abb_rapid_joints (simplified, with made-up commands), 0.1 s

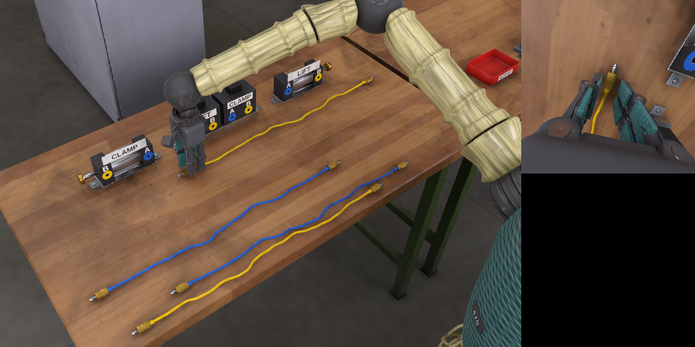R joints 128 50 36 87 -64 -71 -19, 802 -477 32, -1 1 -100, 63 -77 -1, 30. Torso joints 507. Camera 617 561 1069, 0 -69 -72, -100 -1 1
MoveAbsJ [128.3,50.3,36.2,86.8,-63.6,-71.0,-18.7], v10, fine, tool0;
g_MoveTo 29.8;
Set_torso [507.2];

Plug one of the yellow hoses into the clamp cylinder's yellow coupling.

MoveAbsJ [127.3,50.5,36.2,87.0,-64.0,-70.1,-18.7], v80, fine, tool0;
Set_torso [508.6];
